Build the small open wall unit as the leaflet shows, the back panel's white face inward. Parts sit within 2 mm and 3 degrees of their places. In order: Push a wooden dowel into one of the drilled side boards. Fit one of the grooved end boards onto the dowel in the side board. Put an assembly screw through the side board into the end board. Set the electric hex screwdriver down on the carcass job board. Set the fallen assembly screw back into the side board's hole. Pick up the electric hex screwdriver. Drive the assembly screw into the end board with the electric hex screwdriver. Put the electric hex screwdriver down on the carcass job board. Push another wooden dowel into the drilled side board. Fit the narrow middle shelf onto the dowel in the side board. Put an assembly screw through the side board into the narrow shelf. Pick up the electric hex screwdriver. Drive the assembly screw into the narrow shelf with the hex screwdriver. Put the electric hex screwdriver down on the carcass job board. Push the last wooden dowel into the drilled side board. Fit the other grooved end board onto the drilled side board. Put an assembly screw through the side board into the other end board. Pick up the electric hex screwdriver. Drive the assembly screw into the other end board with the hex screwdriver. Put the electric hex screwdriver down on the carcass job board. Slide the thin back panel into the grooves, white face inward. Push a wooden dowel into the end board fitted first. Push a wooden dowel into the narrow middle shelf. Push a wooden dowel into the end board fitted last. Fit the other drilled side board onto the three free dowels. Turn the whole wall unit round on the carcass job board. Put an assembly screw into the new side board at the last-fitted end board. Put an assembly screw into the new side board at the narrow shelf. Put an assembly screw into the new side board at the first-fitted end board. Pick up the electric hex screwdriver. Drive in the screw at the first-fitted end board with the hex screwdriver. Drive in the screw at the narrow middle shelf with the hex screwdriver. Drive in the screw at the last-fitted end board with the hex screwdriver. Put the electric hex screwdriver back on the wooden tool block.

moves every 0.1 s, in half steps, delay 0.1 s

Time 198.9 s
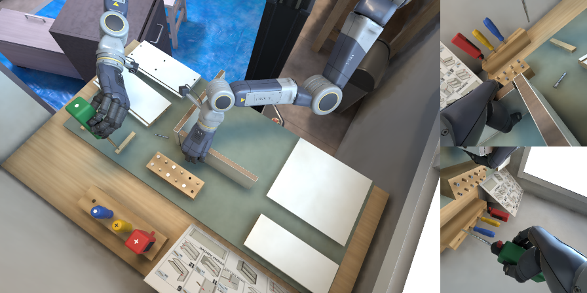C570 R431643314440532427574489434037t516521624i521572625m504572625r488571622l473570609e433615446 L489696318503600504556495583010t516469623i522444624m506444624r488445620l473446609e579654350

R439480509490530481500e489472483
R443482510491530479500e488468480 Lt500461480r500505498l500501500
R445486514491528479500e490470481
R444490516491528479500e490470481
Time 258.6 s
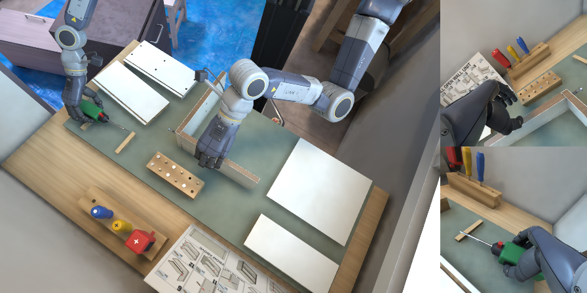C570 R405697349527595483453497412040t515519625i521573626m504573626r487572622l472571609e430604436 L501664306500600500555500583033t515477624i521429625m504429625r487429622l473426609e583649341

Rt501517496i500490497m500496498r500498499
Rt502527492i500484496m500493498r500496499l501499500
Rt502529491i500484496m500493498
Ri499483496m500492498l500498500
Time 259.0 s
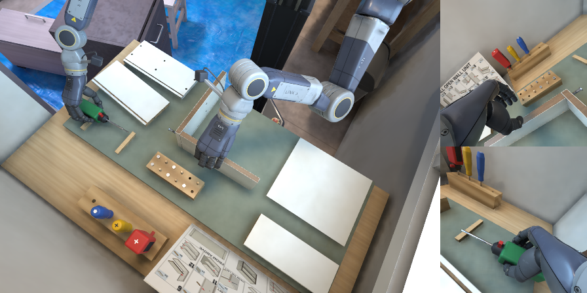C570 R405698349527595483453497412037t516521624i521572625m504572625r487572622l473571609e430604436 L501664306500600500555500583033t515477624i521429625m504429625r487429622l473426609e583649341

hold
hold
Ri500482496
hold
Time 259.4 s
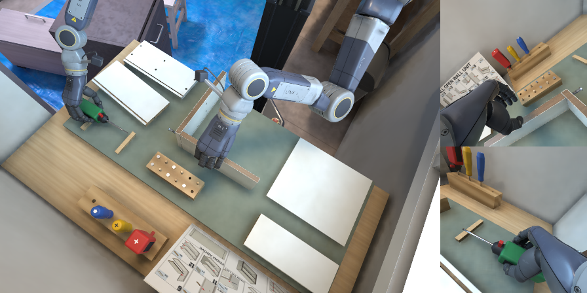C570 R405698349527595483453497412037t516521624i520572625m504572625r487571622l472571609e430604437 L501664306500600500555500583033t515477624i521429625m504429625r487429622l473426609e583649341

hold
Re500504500
Re504516509 Le514500496
R499502502t500528492r501496499e506522514
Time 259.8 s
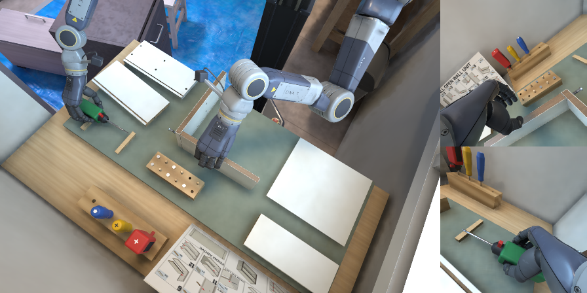C570 R405698349527595483453497412037t516521624i521572626m504572625r487571622l472571609e431606439 L501664306500600500555500583033t515477624i521429625m504429625r487429622l473426609e583649341

Re504524509
Re506524510
Re510530512
Re511532510
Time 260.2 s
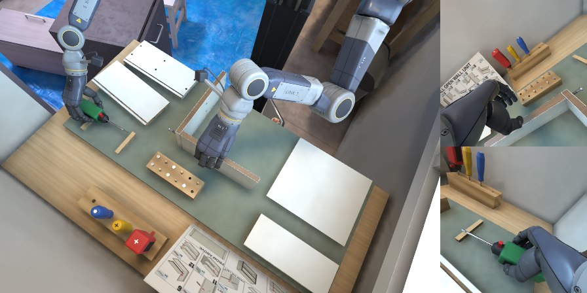C570 R405698349527595483453497412037t516521624i521572626m504572625r488571622l472571609e433614443 L501664306500600500555500583033t515477624i521429625m504429625r487429622l473426609e583649341

Re511532508
Re514534507
Re518540505
Re520544501
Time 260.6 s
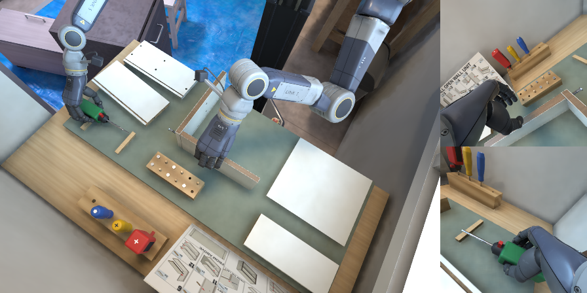C570 R405698349527595483453497412037t515521624i521572626m504572625r488571622l472571609e436621446 L501664306500600500555500583033t515477624i521429625m504429625r487429622l473426609e583649341

Re522546498
Re525548495
Re527548492
Re528548485
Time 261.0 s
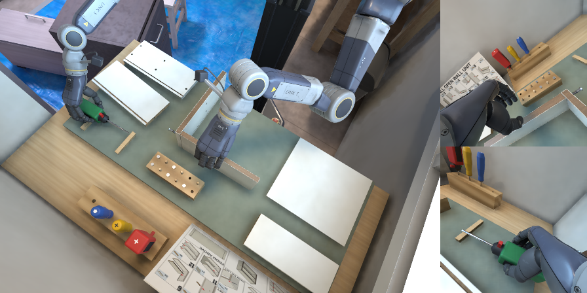C570 R405698349527595483453497412037t516521624i521572626m504572625r488571622l472571609e443636446 L501664306500600500555500583033t515477624i521429625m504429625r487429622l473426609e583649341

Re531548480
R497502501e531546476
Re531544471
Rt499529492i499483496m501494499l501498500e532540469
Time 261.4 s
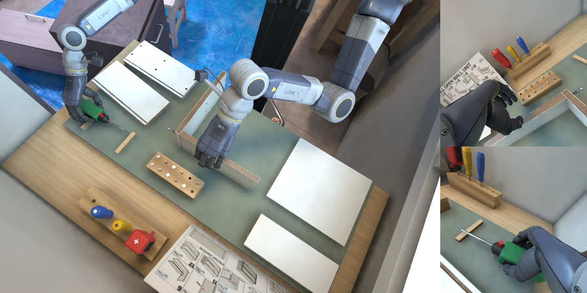C570 R405698349527595483453497412037t516520624i521572626m504572625r488571622l472571609e449644443 L501664306500600500555500583033t515477624i521429625m504429625r487429622l473426609e583649341

Re531536467
R496502503e533534463
Re532530460
Re530526459
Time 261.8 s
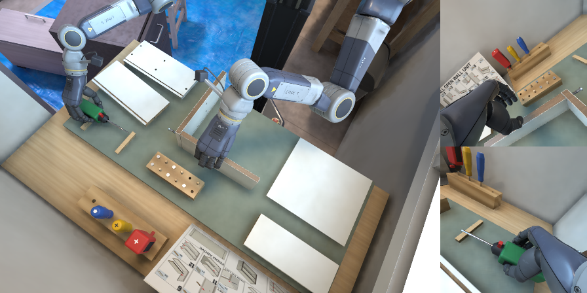C570 R405698349527595483453497412037t515520625i520572626m504572625r488571622l473570609e458654434 L501664306500600500555500583033t515477624i521429625m504429625r487429622l473426609e583648341

Re524520467
hold
hold
hold
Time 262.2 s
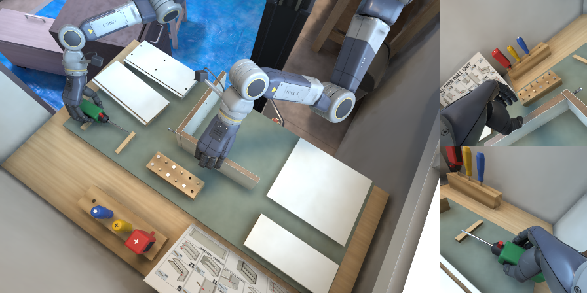C570 R405698349527595483453497412037t515520625i520572626m504572625r488571622l473570609e461656430 L501664306500600500555500583033t515477624i521429625m504429625r487429622l473426609e583649341

hold
hold
hold
R498498504
R498492504
